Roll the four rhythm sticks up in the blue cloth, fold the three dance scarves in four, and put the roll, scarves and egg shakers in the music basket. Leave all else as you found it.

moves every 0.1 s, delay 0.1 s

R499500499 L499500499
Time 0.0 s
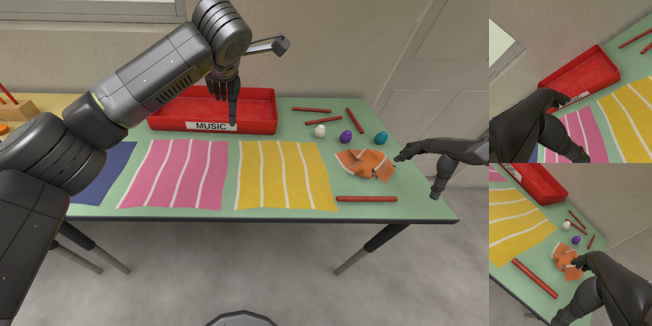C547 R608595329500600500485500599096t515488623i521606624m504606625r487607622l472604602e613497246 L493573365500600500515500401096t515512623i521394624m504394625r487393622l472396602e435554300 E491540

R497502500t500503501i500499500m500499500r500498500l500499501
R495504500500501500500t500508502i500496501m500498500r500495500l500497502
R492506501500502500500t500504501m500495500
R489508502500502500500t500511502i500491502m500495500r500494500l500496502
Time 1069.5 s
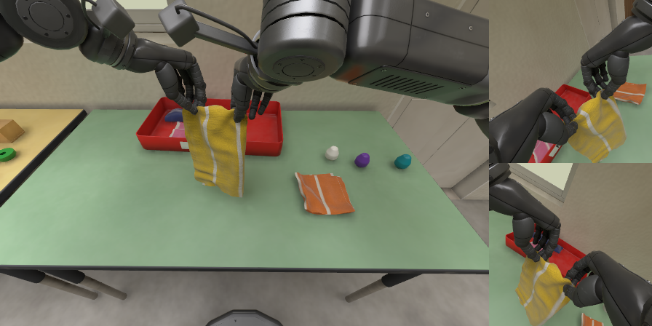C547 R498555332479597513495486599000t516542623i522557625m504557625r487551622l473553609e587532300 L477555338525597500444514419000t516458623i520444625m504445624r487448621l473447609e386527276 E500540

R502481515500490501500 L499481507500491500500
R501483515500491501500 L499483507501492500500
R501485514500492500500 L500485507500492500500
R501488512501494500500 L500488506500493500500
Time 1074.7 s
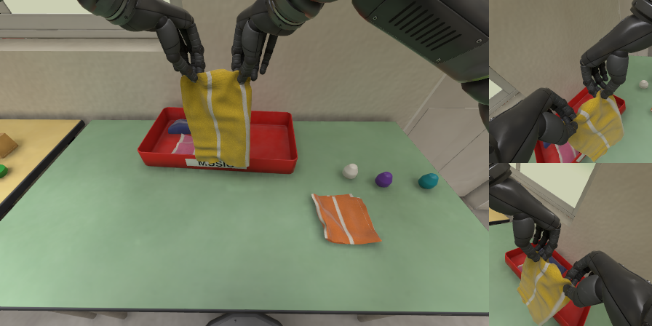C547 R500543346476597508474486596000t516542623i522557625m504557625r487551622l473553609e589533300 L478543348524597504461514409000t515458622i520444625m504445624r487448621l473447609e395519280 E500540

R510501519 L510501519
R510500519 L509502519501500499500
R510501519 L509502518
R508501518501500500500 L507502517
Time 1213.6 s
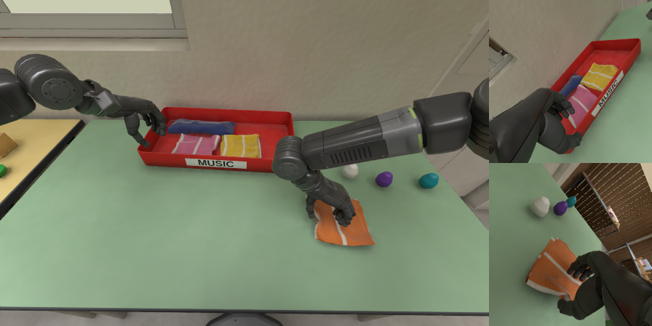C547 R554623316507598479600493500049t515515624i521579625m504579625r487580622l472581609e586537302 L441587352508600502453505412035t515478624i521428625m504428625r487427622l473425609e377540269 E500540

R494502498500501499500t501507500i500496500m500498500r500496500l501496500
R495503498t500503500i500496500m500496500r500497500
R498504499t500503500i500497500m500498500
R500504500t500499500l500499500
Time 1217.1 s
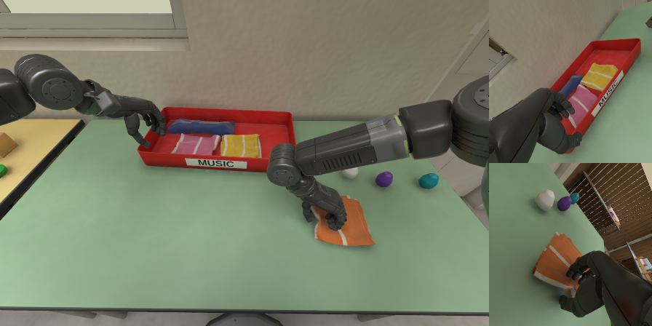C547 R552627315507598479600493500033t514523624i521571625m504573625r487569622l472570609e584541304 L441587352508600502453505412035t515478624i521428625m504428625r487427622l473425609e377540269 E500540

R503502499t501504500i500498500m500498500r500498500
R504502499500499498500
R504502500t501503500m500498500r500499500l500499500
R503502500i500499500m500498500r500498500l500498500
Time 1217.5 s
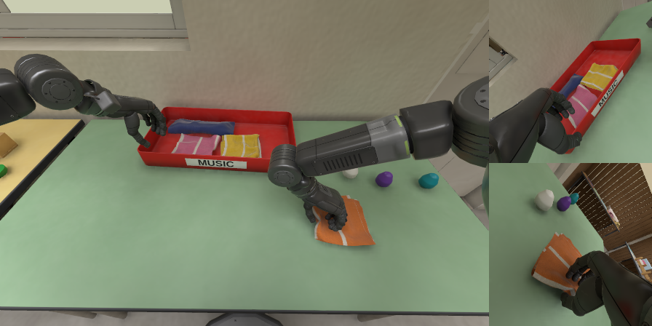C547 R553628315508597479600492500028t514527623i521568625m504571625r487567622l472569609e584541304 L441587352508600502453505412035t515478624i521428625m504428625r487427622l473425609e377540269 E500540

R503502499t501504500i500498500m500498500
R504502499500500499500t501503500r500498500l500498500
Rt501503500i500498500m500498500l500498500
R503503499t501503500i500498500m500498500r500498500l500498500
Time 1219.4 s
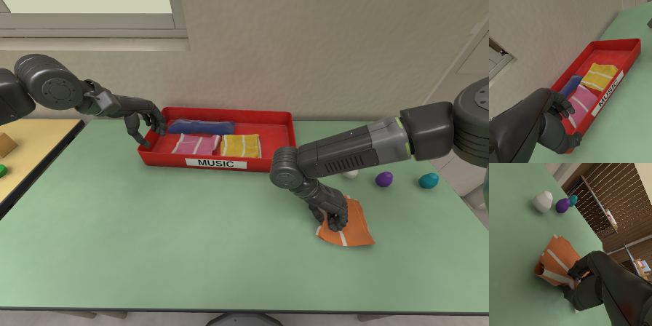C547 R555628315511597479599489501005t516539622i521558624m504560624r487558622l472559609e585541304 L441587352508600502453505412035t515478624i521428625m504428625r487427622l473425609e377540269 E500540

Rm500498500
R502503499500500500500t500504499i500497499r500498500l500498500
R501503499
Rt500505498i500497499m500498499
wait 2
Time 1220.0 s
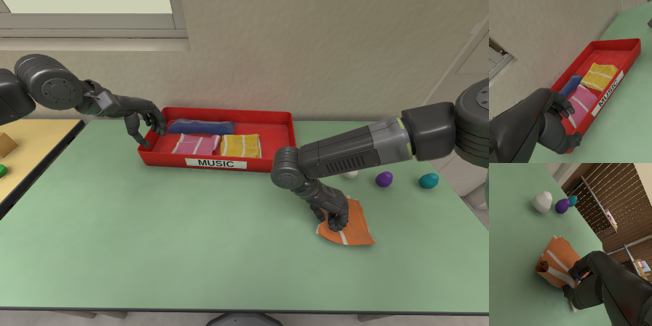C547 R556628315511597479599489501002t516541622i521557624m504559624r487555622l472557609e585541304 L441587352508600502453505412035t515478624i521428625m504428625r487427622l473425609e377540269 E500540

Rt500505499
Rt500506498i500496499
R501502499
Rm500498500
R501502499t500506498
hold
Ri500495499m500497499r500499500l501499500
Rt500507498
hold
R500502499r500499500
Rt500508497i500495498l500499500
R501501499m500497499
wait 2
R500501499t500504499i500496499m501498499
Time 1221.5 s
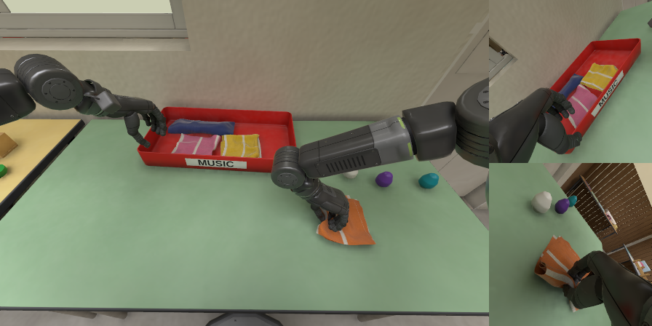C547 R556628315511597479599489501002t516540623i521557625m504558625r487554622l473556609e585541303 L441587352508600502453505412035t515478624i521428625m504428625r487427622l473425609e377540269 E500540

Rt499500500i500498500m501499500
R500500500
Rt499502500m500499500r500499500
Rt500502500
Rl500499500
R500500499i500498499r500499500
hold
R500498499
R501497499m500498500
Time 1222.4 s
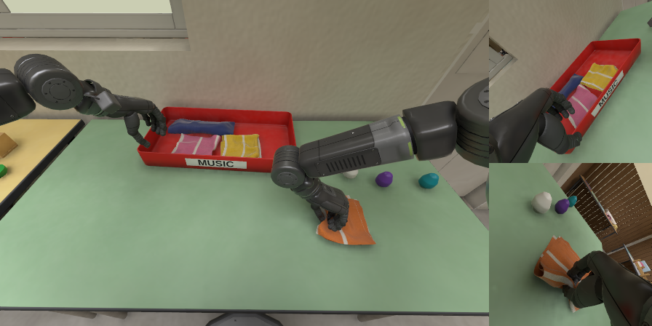C547 R556627315511597479599489501002t516540623i521556625m504558625r487552622l473555609e585540303 L441587352508600502453505412035t515478624i521428625m504428625r487427622l473425609e377540269 E500540

R501495499
R500493499
R500489499t500503499
R500486499i499498500l500499500
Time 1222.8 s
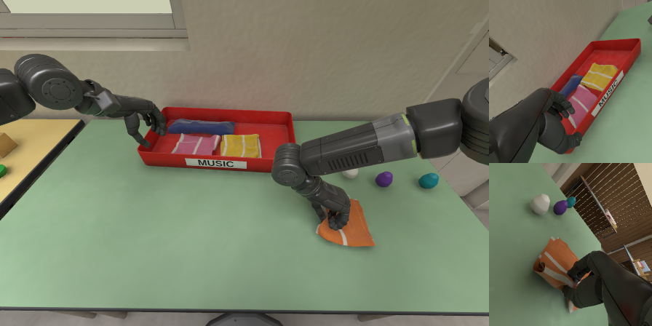C547 R556625315511597479599489501002t516540623i521556625m504557625r487552622l473555609e586539303 L441587352508600502453505412035t515478624i521428625m504428625r487427622l473425609e377540269 E500540

R501482500
R501481500501500500500
R502481499502500500500i500497499r500499500
R503482498503500500500
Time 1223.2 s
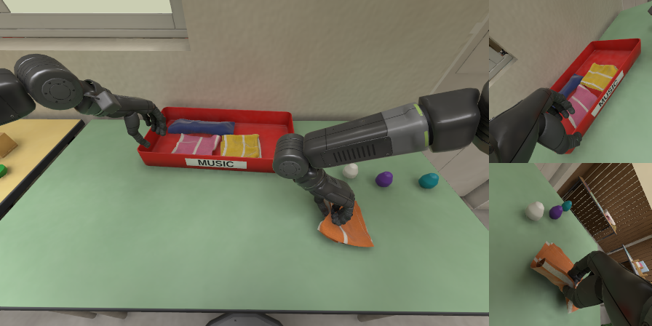C547 R556618315511597480599489501002t516540623i521556625m504557625r487552622l473554609e587535301 L441587352508600502453505412035t515478624i521428625m504428625r487427622l473425609e377540269 E500540

R506485498504501500500
R508488499504501500500
R508491499503500500500
R506493499
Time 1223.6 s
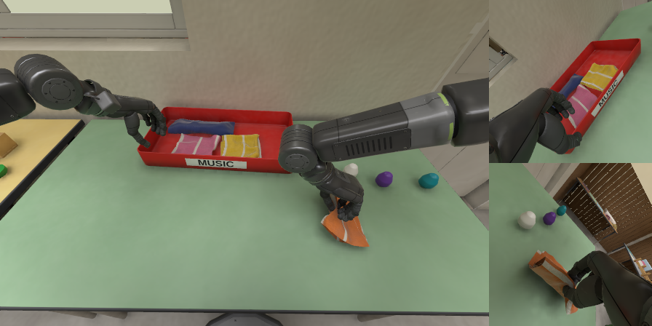C547 R558612315511598484599489500002t516539623i521556625m504557625r487551622l473554609e591531299 L441587352508600502453505412035t515478624i521428625m504428625r487427622l473425609e377540269 E500540

R503497499501500500500
hold
hold
hold
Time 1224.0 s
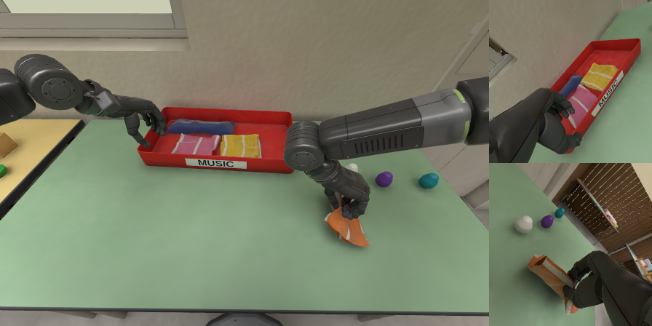C547 R559610315511598486599489500002t516539623i521556625m504557625r487551622l473554609e592530297 L441587352508600502453505412035t515478624i521428625m504428625r487427622l473425609e377540269 E500540

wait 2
R503497499
R505493499501499501500
R507489499502499501500
R507487499502498501500
R508485500e508487490
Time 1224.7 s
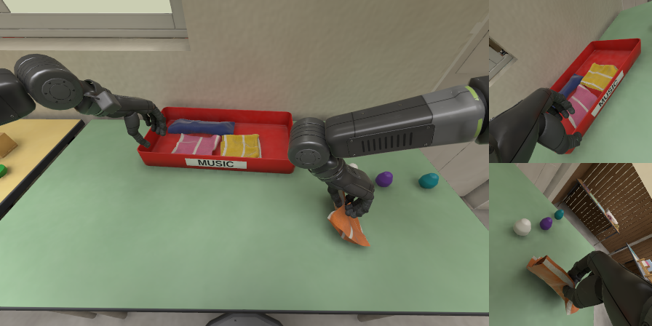C547 R561607315510599487600490500002t516539623i521556625m504557625r487551622l473554609e594528295 L441587352508600502453505412035t515478624i521428625m504428625r487427622l473425609e377540269 E500540

R507484500502499501500e508489490
R506484500502499501500e507489490
R505484500502498501500e503486490
R503483501501495500500e499479489
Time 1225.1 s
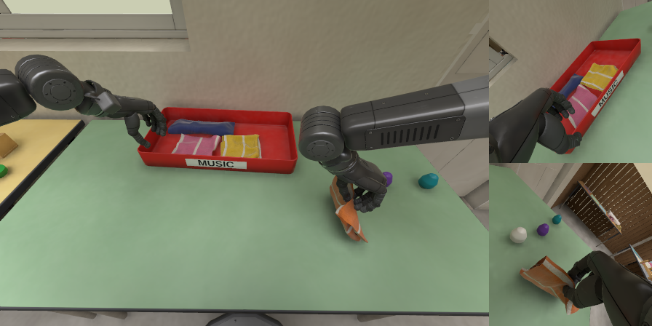C547 R564600316509599490600491502002t516539623i521556625m504557625r487551622l473554609e598522290 L441587352508600502453505412035t515478624i521428625m504428625r487427622l473425609e377540269 E500540

R501482502501493501500e501481488
R500483502501491501500
R501482503501489501500
R501482504501488501500
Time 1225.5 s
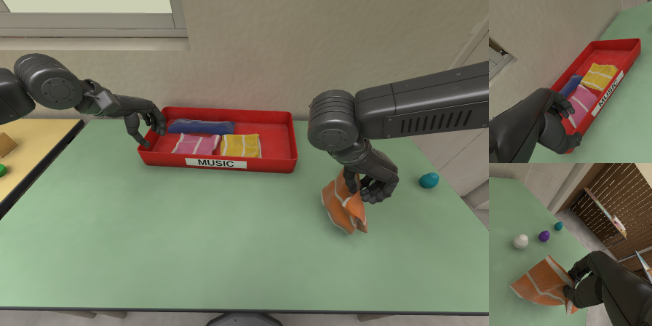C547 R564594317508599492599492511002t516539623i521556625m504557625r487551622l473554609e599517287 L441587352508600502453505412035t515478624i521428625m504428625r487427622l473425609e377540269 E500540

R500483505500488502500
R500485505500488502500
R501487505501488501500
R500489504501488501500
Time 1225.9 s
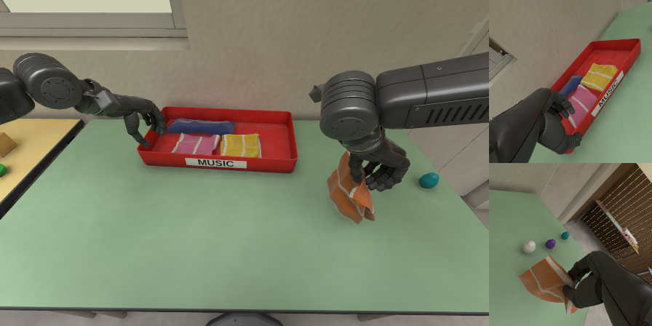C547 R564586319507600494595495529002t516539623i521556625m504557625r487551622l473554609e603514281 L441587352508600502453505412035t515478624i521428625m504428625r487427622l473425609e377540269 E500540

R500491504500488501500
R500492504499488501500
R500492504499488500500
R499492505500488500500
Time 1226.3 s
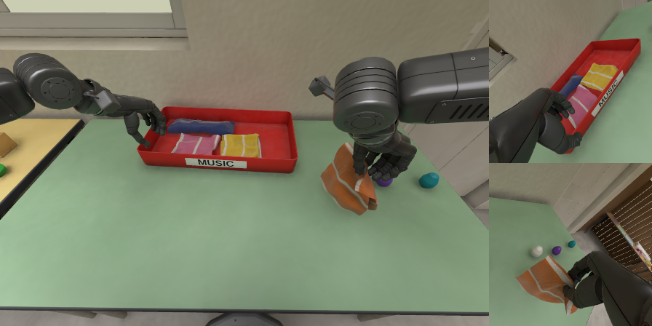C547 R564582321507600495590496543002t516540623i521556625m504557625r487551622l473554609e606514279 L441587352508600502453505412035t515478624i521428625m504428625r487427622l473425609e377540269 E500540

R498492504500487501500e506497492
R498493504500487501500
R498494504500488501500
R498494504500488501500
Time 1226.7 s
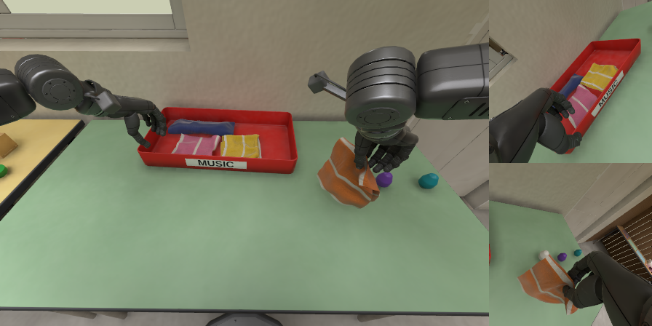C547 R564579323507600496581497558002t516540623i521556625m504557625r487551622l473554609e608513276 L441587353508600502453505412035t515478624i521428625m504428625r487427622l473425609e377540269 E500540

R497494504500488501500
R497494504500488500500
R496495504500488500500
R496495504499488501500
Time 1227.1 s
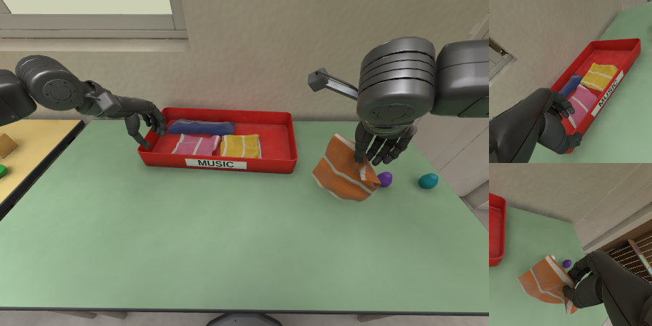C547 R562577325507600497570497571002t516540623i521556625m504557625r487551622l473554609e611514274 L441588353508600502453505412035t515478624i521428625m504428625r487427622l473425609e377540269 E500540

R497496504499488501500
R497496504500488501500
R496496504500488501500
R495497504500488501500
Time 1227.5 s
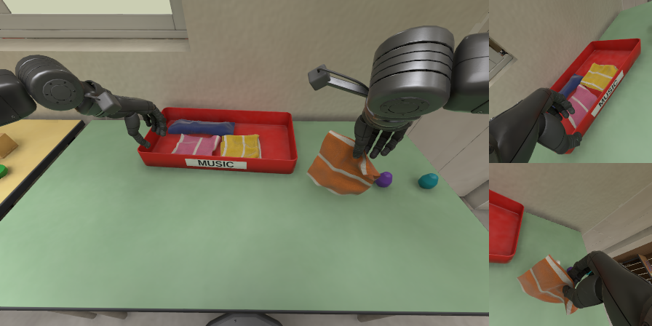C547 R561575327507600497557499582002t516540623i521556625m504557625r487551622l473554609e613516272 L441587353508600502453505412035t515478624i521428625m504428625r487427622l473425609e377540269 E500540

R495498504500488500500
R496499504500489500500
R496499503500490501500
R496500503500492501500
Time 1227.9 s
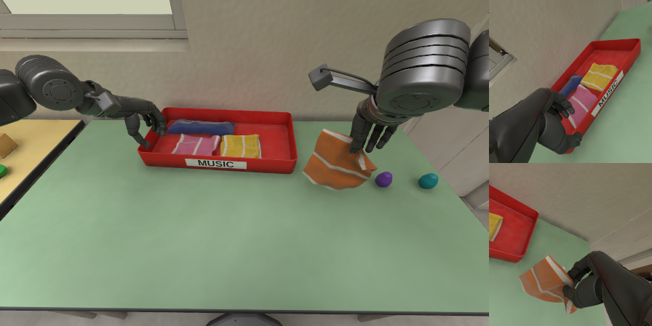C547 R559574329507600498543499590002t516540623i521556625m504557625r487551622l473554609e615517271 L441587353508600502453505412035t515478624i521428625m504428625r487427622l473425609e377540269 E500540

R497500502500494500500
hold
hold
hold
